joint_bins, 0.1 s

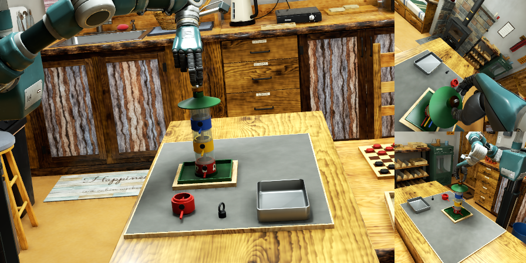R joints 119 3 -116 69 -77 110 -42, 581 -18 293, -1 0 -100, 8 -100 0, 37, tips 15 21 124, 24 73 125, 6 73 125, -10 40 66, -22 39 60. Torso joints 731. Base. Camera 790 -1610 644, -13 95 -30, 99 11 -10

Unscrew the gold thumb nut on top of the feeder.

128 128 128 128 128 128 128 99 128 128 128 128 128 128 128 128 128 128 128 128 128 128 128 128 128 128 128
